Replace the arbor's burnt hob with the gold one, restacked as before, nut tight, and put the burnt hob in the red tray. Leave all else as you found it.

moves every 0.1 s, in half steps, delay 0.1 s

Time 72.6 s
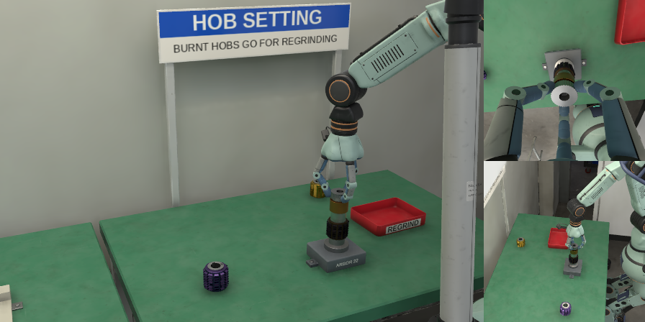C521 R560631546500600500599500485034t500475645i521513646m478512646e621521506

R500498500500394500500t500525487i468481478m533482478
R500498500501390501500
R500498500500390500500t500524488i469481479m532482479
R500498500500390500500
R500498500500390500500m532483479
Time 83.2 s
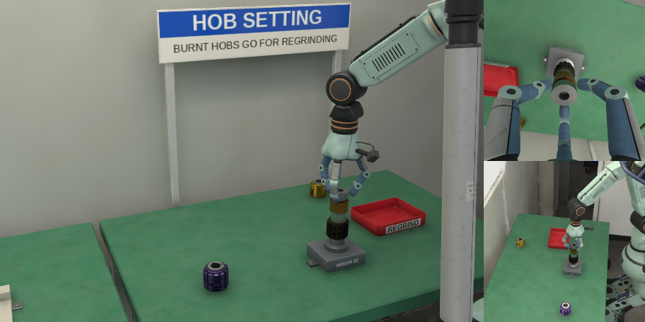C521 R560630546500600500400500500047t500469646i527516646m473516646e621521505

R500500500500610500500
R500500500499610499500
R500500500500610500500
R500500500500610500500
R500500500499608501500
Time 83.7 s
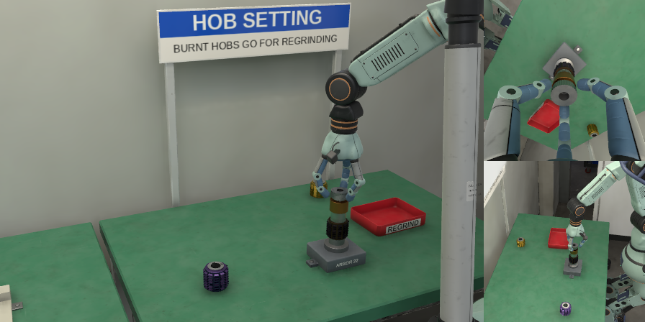C521 R560630546500600500450500587047t500469646i527516646m473516646e621521505

R500500500500610500500
R500500500500612500500
R500500500500608500500
R500500500500610500500
R500500500500610500500
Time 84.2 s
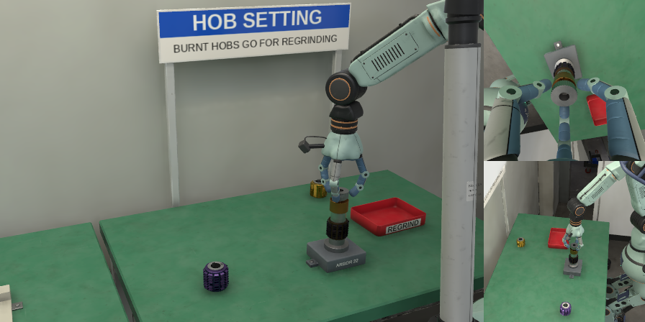C521 R560630546500600500549500587047t500469646i527516646m473516646e621521505

R500500500500608500500
R500500500500610500500
R500500500500610500500
R500500500500596500500t500503500i496498500m504498500
R500500500500572500500
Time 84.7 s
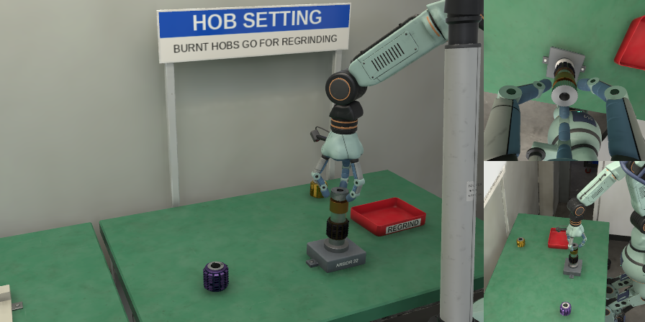C521 R560630546500600500600500502047t500469646i527516646m473516646e621521505

R500500500500544500500t500503500i496498500m504498500
R500500500500518500500t500503501i496498500m504498500
Rt500503501i496498500m500499500
Rt500504500i501500500m499500500
Rt500502499i498499499m502498499
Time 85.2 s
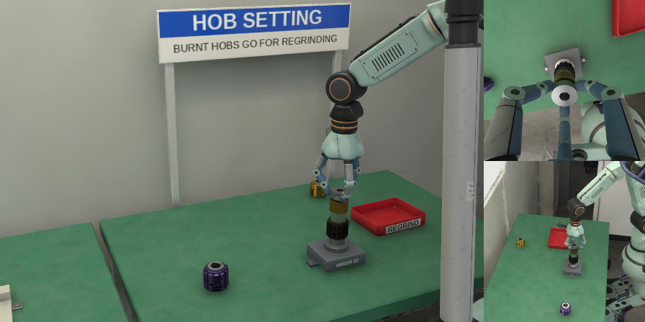C521 R560630546500600500594500466038t500473647i523514647m476514647e621521505

R499502499500486500500t500511495i485491493m516490493
R500500500500464500500t500521491i472484485m528484485
R500500500500436500500t500526487i467480478m533481479
R500500500500408500500t500525487i468481479m532483479
R500498500500394500500
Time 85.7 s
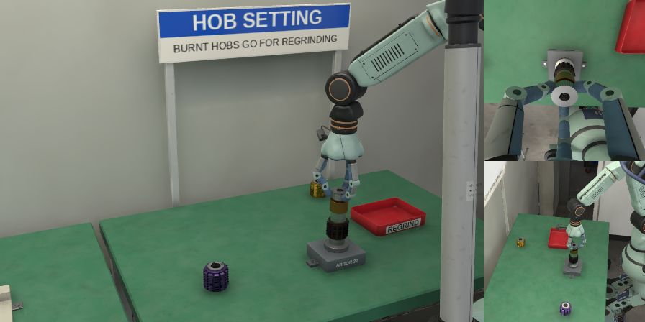C521 R560631546500600500600500502034t500476646i521513646m478512646e621521505

R500498500500390500500
R500498500501392501500m533483480
R500498500501390501500
R500498500500390500500
R499498501500390500500
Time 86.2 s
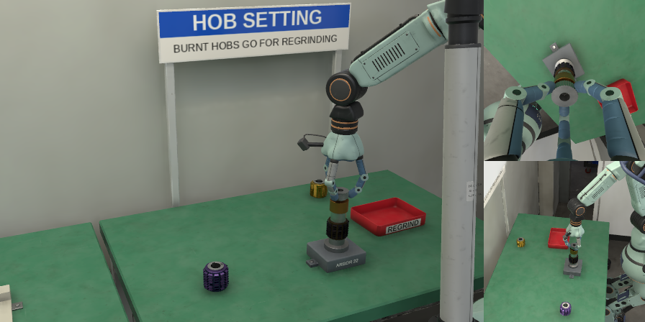C521 R560630546500600500550500587034t500476646i521513646m478513646e621521505

R499498501500390500500
R499498501500390500500
R499500501500390500500
R499500501500390500500
R499498501500388500500i469481480m533484480
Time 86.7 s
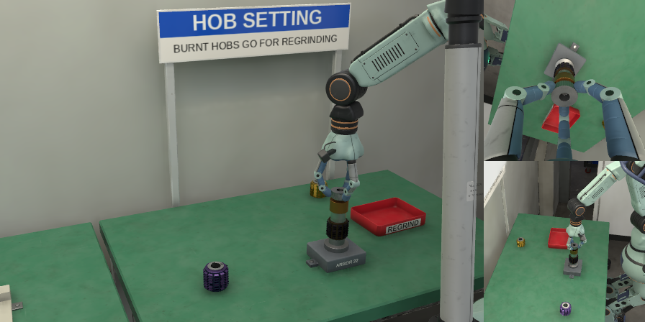C521 R560630546500600500451500587034t500476646i521513646m478512646e621521505

R499498501500390500500
R499500501500390500500
R499500501500390500500
R497498500500390500500
R497498500500390500500
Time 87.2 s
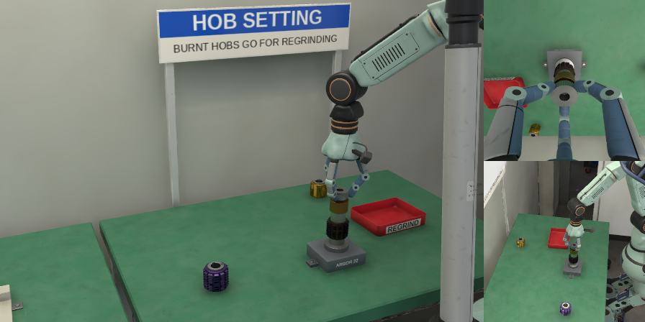C521 R560630546500600500400500491034t500475646i522512646m478513646e621521505

R497500500500390500500
R497500500500390500500
R497498500500390500500
R499498499500390500500
R499500499500390500500
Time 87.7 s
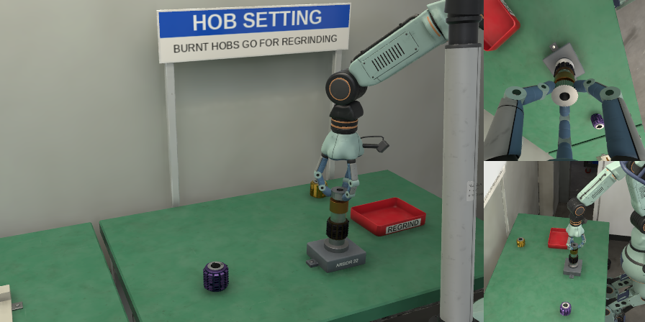C521 R560630546500600500448500414034t500475646i522512646m479513646e621521505

R499500499500390500500
R499498499500390500500
R499498499500390500500t500523488i469483480m531485481
R499500499500406500500t500512495i484491492m516492493
R500500500500428500500t500499500i499500500m500499500
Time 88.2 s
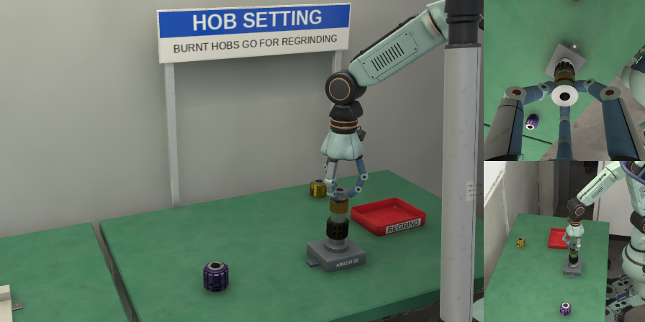C521 R560630546500600500546500411034t500476646i523512646m479513646e621521505

R500498500500468500500t500497500i502501500m498501500
R500500500501518501500t500496500i503502500m497502500
R500500500501562501500t500497500i503501500m497502500
R500500500499592501500
R500500500499606501500t500498500i502501500m498501500
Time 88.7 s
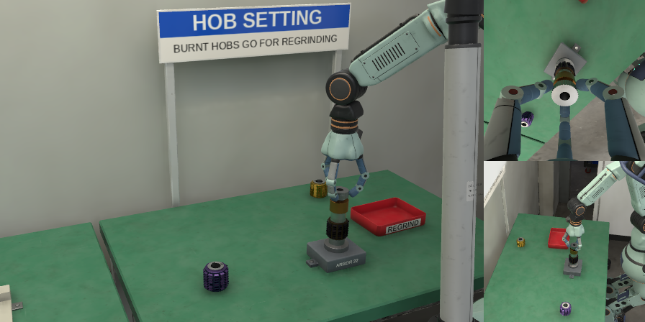C521 R560630546500600500529500404043t500471646i526514647m475516646e621521505

R500500500500610500500i501501500m498500500
R500500500500612500500t500498501i501501500
R500500500500612500500
R500500500499608499500
R500500500500610500500
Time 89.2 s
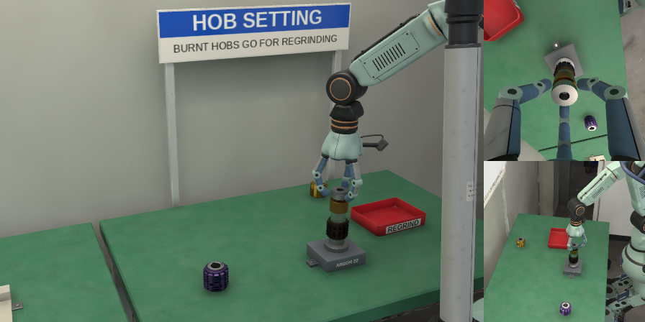C521 R560630546500600500432500427047t500468647i528515647m473516646e621521505

R500500500500610500500
R500500500499610501500
R500500500499608501500
R500500500500610500500
R500500500500610500500
